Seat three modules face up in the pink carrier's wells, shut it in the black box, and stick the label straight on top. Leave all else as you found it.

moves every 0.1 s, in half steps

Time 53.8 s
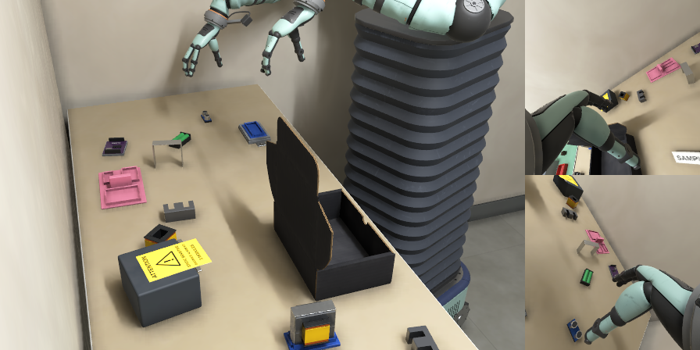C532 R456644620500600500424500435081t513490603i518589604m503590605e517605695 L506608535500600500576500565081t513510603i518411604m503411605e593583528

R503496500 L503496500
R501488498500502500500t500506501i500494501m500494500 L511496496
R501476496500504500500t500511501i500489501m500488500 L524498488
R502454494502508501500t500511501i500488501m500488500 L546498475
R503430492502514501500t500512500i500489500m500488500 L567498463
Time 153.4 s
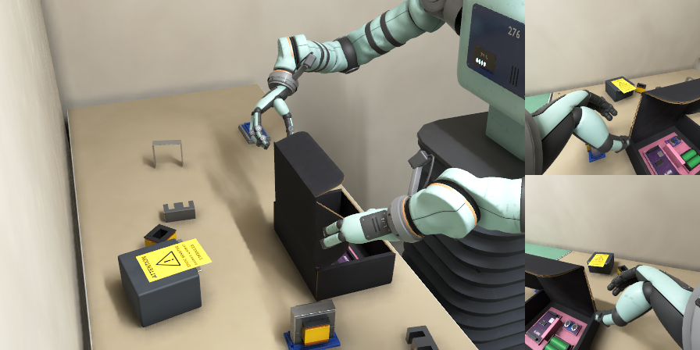C532 R502640511532570436408509463038t512514605i518565605m504565605e548629609 L528640432488570570596490527039t512486604i517435605m504435605e626592387

R492496501500484497500 L494496498503520500500
R497496500498492499500 L499496502
hold
hold
hold
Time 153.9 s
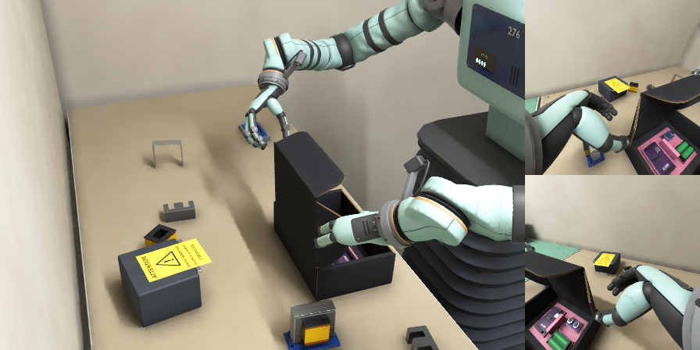C532 R501639511538569438411510456038t512514605i518565605m504565605e546628608 L527639432494570572598490518039t512486604i517435605m504435605e624595388

hold
hold
R500498500501494498500 L499498502501506498500
R497498498501486498500 L496498499502514497500e481512506
R492498494501478496500 L491498498504522498500
R490498490499470494500 L486500502505528496500
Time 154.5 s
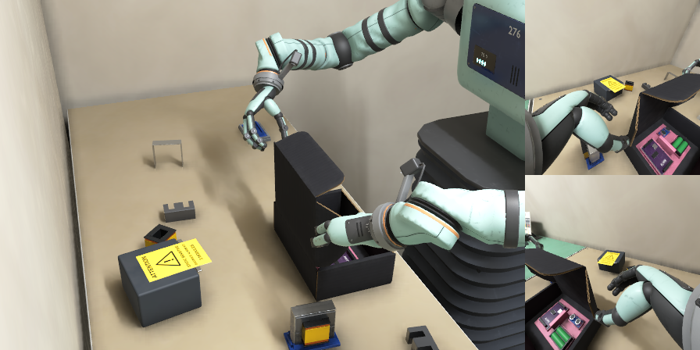C532 R500640510546568443416512447038t512514605i518565605m504565605e543626605 L526639432502568573599488508039t512486604i517435605m504435605e620597389

R489500484499468494500 L484500508506530495500
R493500480498472493500 L482500514505528496500
R496498475498476493500 L482500521505524496500
R502498471499482494500 L484498528505518496500
R509498472500488497500 L490496530502512497500
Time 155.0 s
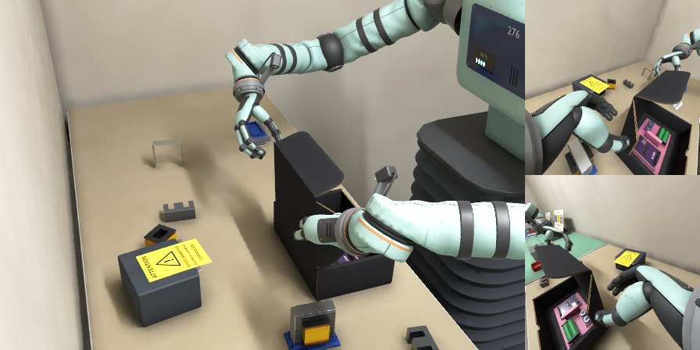C532 R499640504563564456433516428038t512514605i518565605m504565605e536623594 L522640436523563574597484483039t512486604i517435605m504435605e608603394

R515496474500492497500 L497496530501508498500
R520494477 L504496531501504498500
R523496480501498498500 L506494532
R520494480 L504494531
R517494478 L500494530t502499501
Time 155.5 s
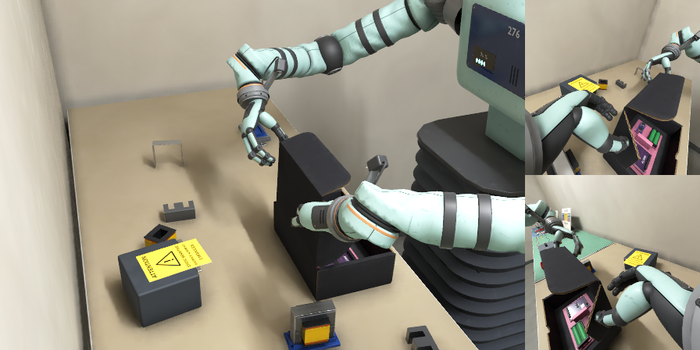C532 R503640498566563459436518425039t511513605i518565605m504565605e535623590 L522640444527562574596483479039t511487604i517435605m504435605e605604395

R513496480499500502500t502501499 L495496526
R512496481 L496496522499500502500
R516500489498502506500 L506500519497500508500
R522504497496502512500t503503500 L517504518496498512500t503497500
R531508506494500518500t503503500 L530510517494498518500
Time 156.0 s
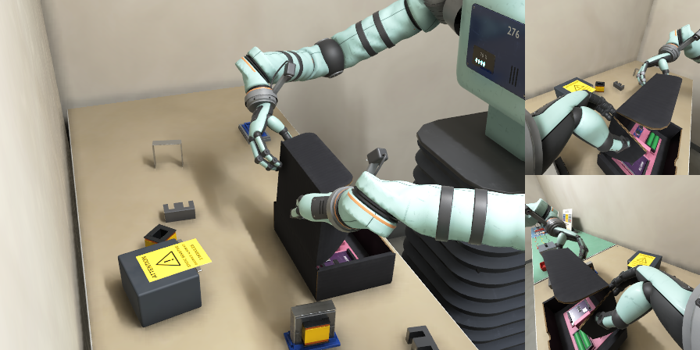C532 R507640494563565457435513425040t512512604i518565605m504565605e536625589 L522640449523565572597487480040t512488605i517435605m504435605e606605395

R537514510492500521500t503504500 L536514515493500522500e540508487
R538518513490500523500 L538518513492500524500t502497499
R538522513491500526500e543544522 L536520515492500524500t502497499
R536524512491500526500 L535522514492500524500
R533524512492500524500 L533524512492500524500
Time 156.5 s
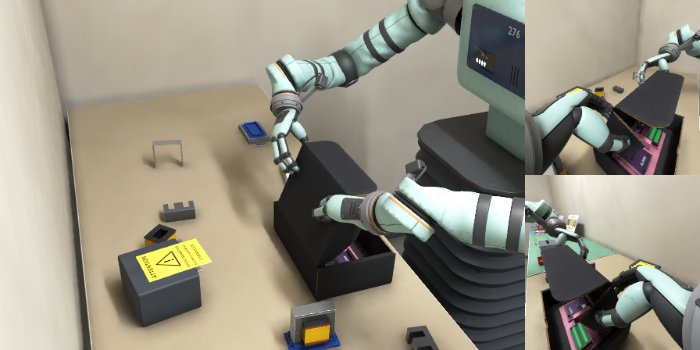C532 R516646497547574452435493425039t514514604i518565605m504565605e547635597 L531646452508574567598508480039t514487604i517434605m504435605e618607392

R532524511492500524500t500503501 L530524513492500524500t501497500i501501500
R532524511492500524500 L529524512492500524500i501502500m500501500
R529524512492500524500 L527524510493500522500
R526524509493500522500i499498500m500499500 L526524509492500521500t501496500i500502500
R521524508493500520500 L521522508493500520500t501496500
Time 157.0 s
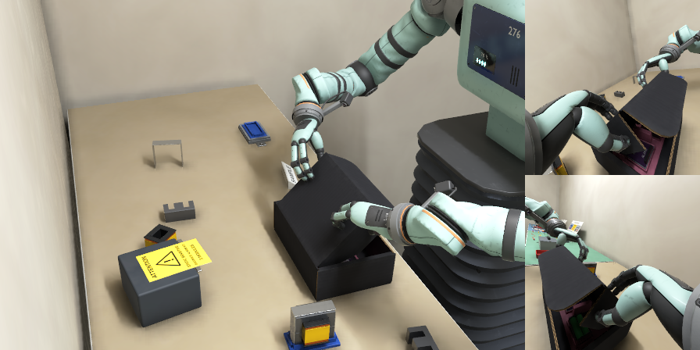C532 R523653499529579446438473426040t512513605i518565605m504566605e559644602 L538653455490578561594528479040t513487604i518435605m504434605e629613392

R520522507494500518500t502504499 L520522507494500518500i499502500m499502500
R516518505495500514500m499497499 L515516506496500512500m499503499
R510512503497500508500i500498500 L509510504497500508500
Lm500504499
Rm500496500
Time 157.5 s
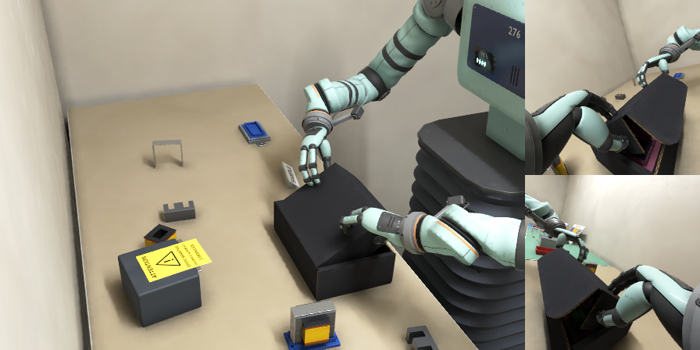C532 R525657500521579443442463427039t512514604i517564605m503567605e566647603 L540657456482579558590537478039t512486604i518436605m503433605e633617393

Rm500495500 L502500501t503496500m500505499
Rt503504500
hold
R503498502t503501500i500503501m500498500 Lm500505500
R501498506t504494500i500509500m500504500 L503498500t504496500m500506500
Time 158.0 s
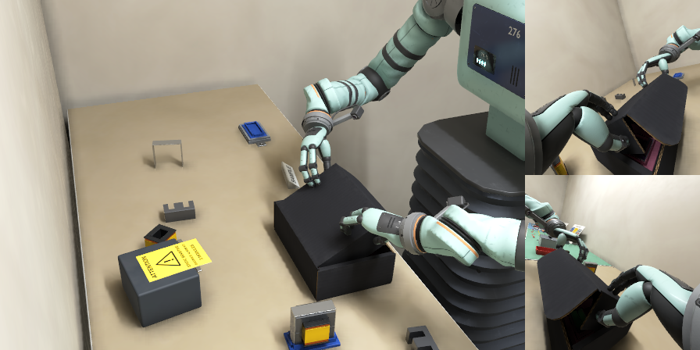C532 R525657500521579443442463427039t512514605i517564606m503566606e566647603 L540657455482579559590537478039t512486605i518436605m503434605e633617393

R503494510t504493500i500510500m500505499 L502498497
R508486516499500502500t504492500i500506499m500506499 L504498495i500499500
R517480520t502494500 L505498494m499506499
R539474514499500504500t499497500m500502500e525506514 Lm499507498
R560470500498500506500t497499500e533514502 L503498500
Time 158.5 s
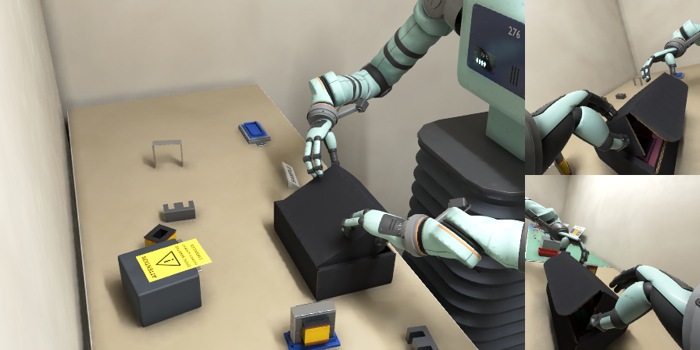C532 R529653504519579442443462428055t515505605i517573605m503573605e570647607 L541657454482579559590537478038t513485605i518435605m503434606e635617393

R563474469e525524474
R553480442t498501500e512528444 L503500500t502498499
R532488434e500524433 L503500500
R513498440e493516440 Lt501498499
R497508460e491508461 Lm501506498
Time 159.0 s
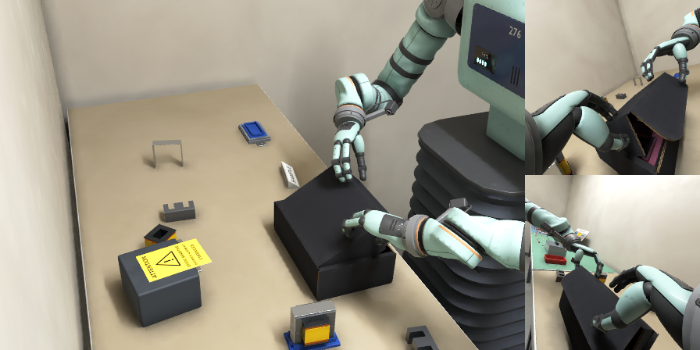C532 R540650490518579442443460428054t513506605i517573605m503573605e573653594 L541657454482579559590537478037t514485604i518435605m503435605e635617393

R490514483e495502484 Lt500499500
R489514494e496500495
R487512498e495500496 Lt500500501m500505499
R487510498e495498496
R488510499e495498496 Lt500501500
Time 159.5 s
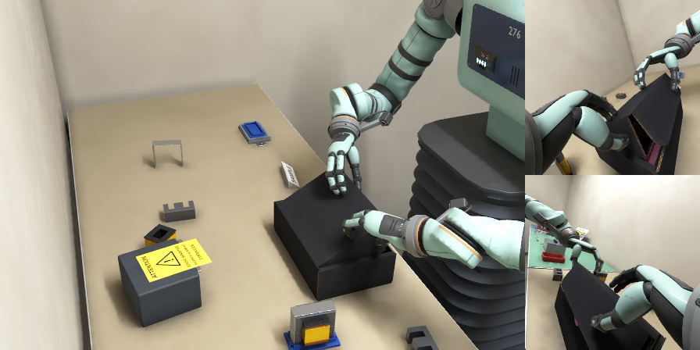C532 R537654487519579442443460428055t514505605i517573605m503573605e571653592 L541657454482579559590537478036t514485605i518435605m504437604e635617393

R491514498e498500499 L502498501m500503500
R497518500t498502500e503502500 L503498500t499502500i500498500m500501500
R502520501t497502500e509502502 L506494489t499503500m500499500
R505520504e510502503 L507490480m500497500
R509516504t497503500e512504504 L510486477m500495501
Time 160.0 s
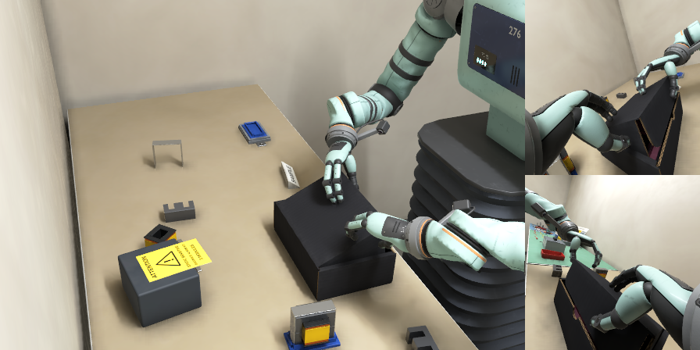C532 R536658487518579442443460428056t514505605i517573605m504574605e573654592 L542656451482579558590537478039t513487605i518434605m504438604e636616393

R515514506t497503500e515506506 L510484477
R522514507m499497501e521506508 L506482482
R528516509m500495501e526506509 L506480489
R530520510t501500500m500493500e527506510 L506480492
R527526510t501499500e524504511 L506478492
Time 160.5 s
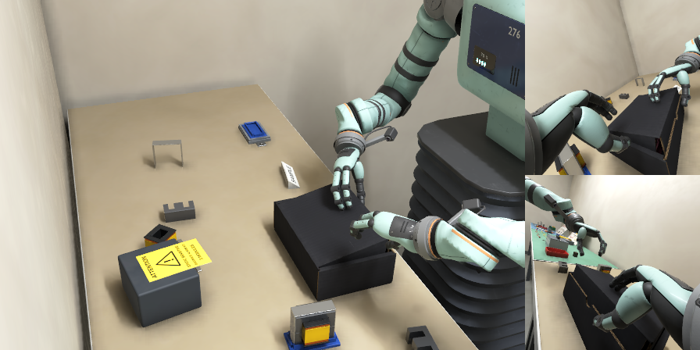C532 R541663489518579442443460428055t511507605i517573605m503576606e579655594 L544652446482579558590537478042t513488604i518434605m504434605e640614392

R518526509m500492499e517502508 L504478491
R511522506t501499500e509502504 L503480492
R506516502m500494500e504500501 L504484495
R503510502e502500501 L502488497
hold
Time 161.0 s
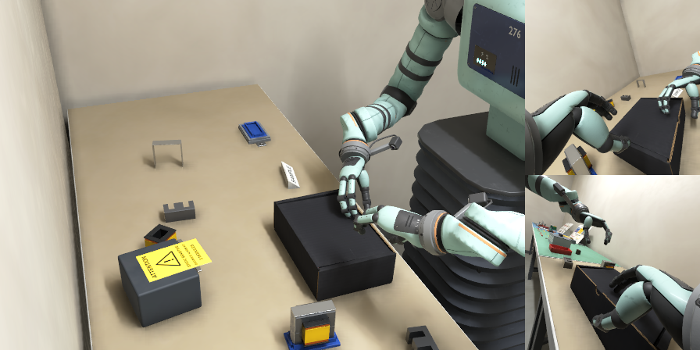C532 R544668489518579441443460428053t513506605i517573605m503572605e582656596 L544648444482579558590537478042t513488604i518434605m504434605e641611391

Rm500496500
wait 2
Li500499500
Lt500505501i499493501m500509496
Lt500513501i497485501m500522483
Lt500519499i496481499m501528467
Lt500518498i496485497m502520463
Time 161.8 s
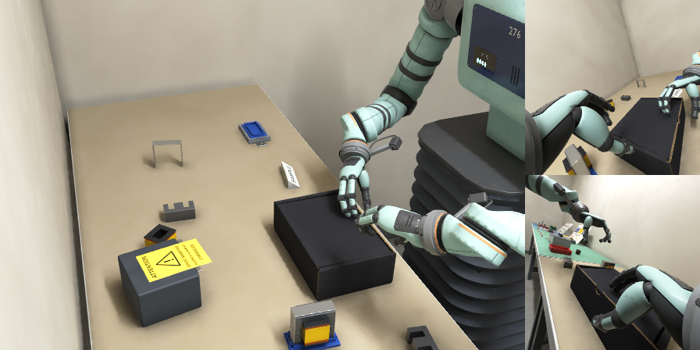C532 R544668490518579441443459428054t513506605i517573605m504573605e582656596 L544648444482579559590537478050t513499605i515419606m504454590e641611391

Lm502509474
hold
Lm500501495
Li500496499
hold
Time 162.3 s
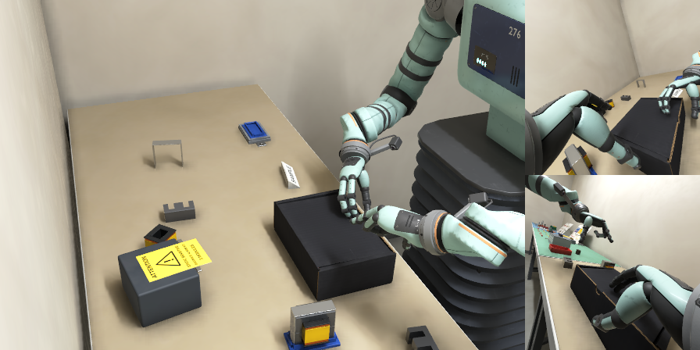C532 R544668490518579441443460428054t513506605i517573605m504573605e582656596 L544648444482579559590537478059t513511603i513415605m505463563e641611391

R502498501 L498494503498502499500t500495501i500505500
R502492501 L489486504501504496500t500489501i500512501
R502480501t500504500i500494500m500494500 L472474507499504492500t500487501i500512501
R500462503m500495500 L452464511494502488500t500487500i500508499
R497450510501498498500t500504500m500495500 L432464517488496489500t500488500i500507499
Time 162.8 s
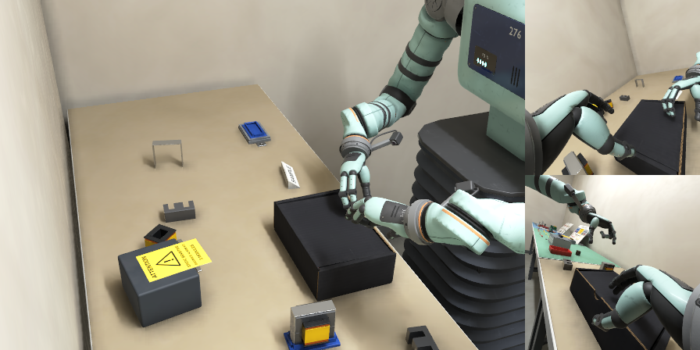C532 R544664490518579442443460428047t513508605i517569605m504567605e581656596 L538644445488581558592531475041t513498605i513426606m505464562e632607389

R494444525502498497500t500504500i500495500m500495500 L414472521482486494500t500488500i500509499
R485446546502498497500t500504500i500495500m500495500 L406482522478480499500t500487500i500511500
R477458568504496495500t500504500m500495500e468466556 L406494522476476505500t500493500
R473468582504496495500t500504500i500496500m500495500e476458572 L410502523476474509500t500497500i500504500
R472478591t500504500i500496500m500495500e489452582 L414508521478472513500t500502500
